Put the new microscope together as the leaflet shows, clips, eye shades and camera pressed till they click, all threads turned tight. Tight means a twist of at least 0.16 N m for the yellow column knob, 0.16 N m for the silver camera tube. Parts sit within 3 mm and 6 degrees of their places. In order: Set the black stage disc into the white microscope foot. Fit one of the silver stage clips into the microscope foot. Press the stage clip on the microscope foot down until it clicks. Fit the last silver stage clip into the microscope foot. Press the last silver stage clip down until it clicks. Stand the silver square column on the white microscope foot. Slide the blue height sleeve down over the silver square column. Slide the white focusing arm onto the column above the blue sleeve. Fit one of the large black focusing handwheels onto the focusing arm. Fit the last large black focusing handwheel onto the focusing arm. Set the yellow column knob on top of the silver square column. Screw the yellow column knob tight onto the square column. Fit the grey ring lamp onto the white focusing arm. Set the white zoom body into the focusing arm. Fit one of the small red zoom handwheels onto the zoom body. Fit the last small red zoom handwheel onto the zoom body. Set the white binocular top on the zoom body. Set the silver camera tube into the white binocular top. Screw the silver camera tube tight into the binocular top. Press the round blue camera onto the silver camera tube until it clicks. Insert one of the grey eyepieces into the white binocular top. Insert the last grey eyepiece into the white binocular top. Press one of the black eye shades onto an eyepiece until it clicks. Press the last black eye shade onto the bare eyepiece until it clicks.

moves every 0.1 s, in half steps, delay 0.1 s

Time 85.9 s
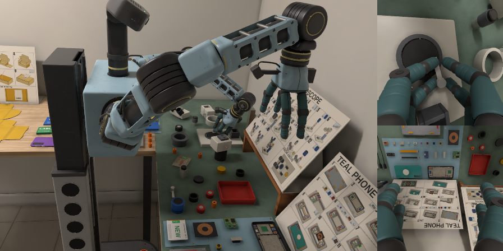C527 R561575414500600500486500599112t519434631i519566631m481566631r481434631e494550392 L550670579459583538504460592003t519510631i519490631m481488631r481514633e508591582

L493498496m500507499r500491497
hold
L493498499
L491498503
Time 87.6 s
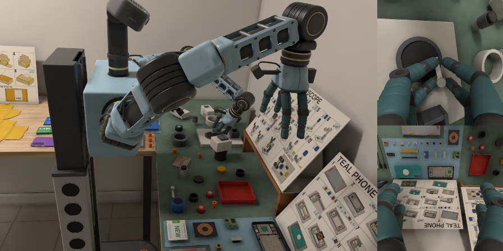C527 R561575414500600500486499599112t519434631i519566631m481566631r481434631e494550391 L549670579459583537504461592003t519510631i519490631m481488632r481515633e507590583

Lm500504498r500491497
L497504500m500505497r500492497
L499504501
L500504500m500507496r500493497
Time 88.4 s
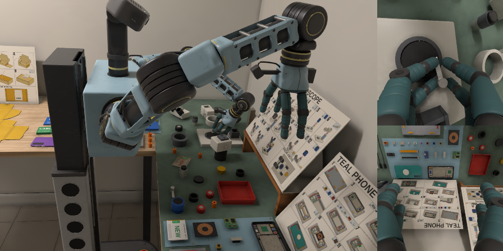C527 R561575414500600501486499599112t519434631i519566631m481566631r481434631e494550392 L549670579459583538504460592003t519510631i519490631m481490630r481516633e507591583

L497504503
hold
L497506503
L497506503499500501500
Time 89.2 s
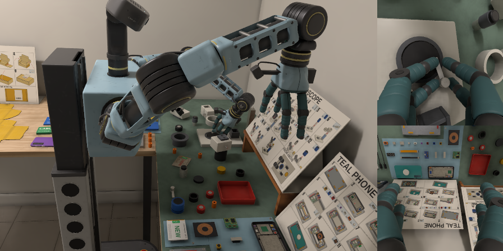C527 R561575414500600501486499599112t519434631i519566631m481566631r481434631e494550392 L549671579459583537504461592003t519510631i519490631m481492630r481518634e507591583

L497506503496502501500m500498503r500492498
L499502504r500492498
Lm500495503r500493498
L496502504m500493503
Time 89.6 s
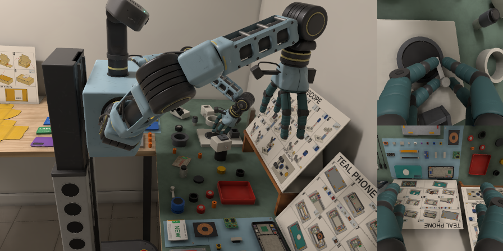C527 R561575414500600501486499599112t519434631i519566631m481566631r481434631e494550392 L549671579459584536505463593003t519510631i519490631m481493631r481519634e507591584

L494500503m500491503
Lm500489503
L499500501500500500500m500488502r500494498
hold
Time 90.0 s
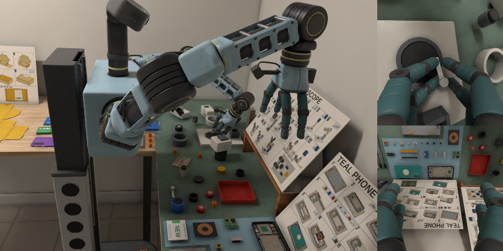C527 R561575414500600500486499599112t519434631i519566631m481566631r481434631e494550392 L549670579459584536506463593003t519510631i519490631m481490632r481518634e507591584

Lm500490501
Lm500493502r500495499
Lm500495502r500495499
Lm500498502r500495498
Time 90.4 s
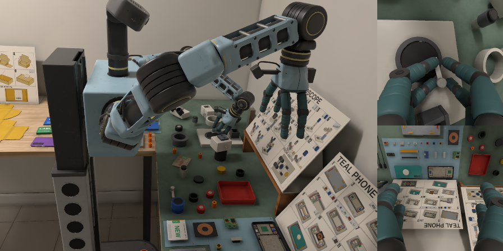C527 R561575414500600500486500599112t519434631i519566631m481566631r481434631e494550392 L549670579459584536505463593003t519510631i519490631m481488631r481516633e507591584

Lm500501502r500492497
Lm500504501r500490496
Lm500506501
Lm500507500
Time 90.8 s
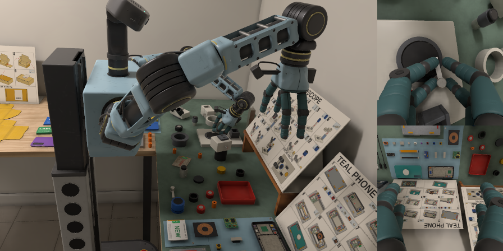C527 R561575414500600501486499599112t519434631i519566631m481566631r481434631e494550392 L549670579459584536505463593003t519510631i519490631m481489632r481515633e507590584

Lm500508499
Lm500508497
Lm500506497
Lm500503497
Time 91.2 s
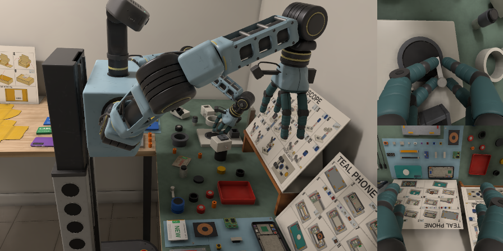C527 R561575414500600501486499599112t519434631i519566631m481566631r481434631e494550391 L549670579459584536506463593003t519510631i519490631m481490633r481516633e507590584

Lm500500498
Lm500500498
Lm500502497r500490497
Lm500503498
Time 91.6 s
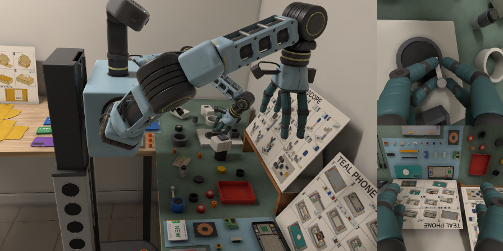C527 R561575414500600500486499599112t519434631i519566631m481566631r481434631e494550392 L549670579459584536505463593003t519510631i519490631m481489631r481515632e507591584

Lm500505498
Lm500507499
Lm500506501
L497498500
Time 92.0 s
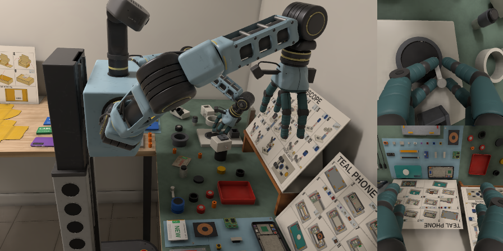C527 R561575414500600500486499599112t519434631i519566631m481566631r481434631e494550392 L549670579459584536505463593003t519510631i519490631m481489630r481515633e507591584

L499494501
L499490504493502504500
L500486506483504511500
L500486506476506515500m500502498
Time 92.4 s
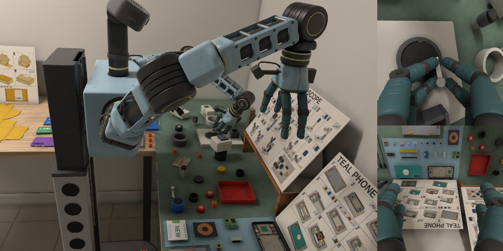C527 R561575414500600500486499599112t519434631i519566631m481566631r481434631e494550391 L549669579459584535506465593003t519510631i519490631m481488633r481515633e507590584

L503486506470506518500m500503497
L503488506470506518500
L504492507472506520500m500507496
L503494506474506517500m500511495
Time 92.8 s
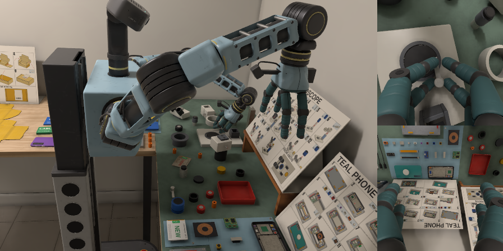C527 R561575414500600500486500599112t519434631i519566631m481566631r481434631e494550391 L550667580451584523512481597003t519510631i519490631m481486632r481513632e507592584

L501496504477506514500m500515494
L500496503484504510500m500514495
hold
hold
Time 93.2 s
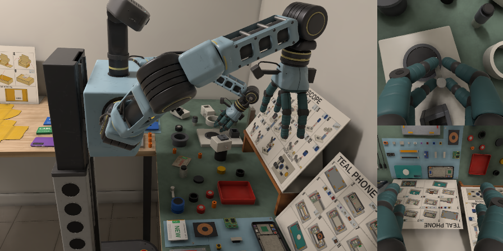C527 R561575414500600500486500599112t519434631i519566631m481566631r481434631e494550391 L550667580445582514516493599003t519510631i519490631m481489631r481515633e508596582

hold
hold
hold
L497502500503502497500
L497504500507502493500
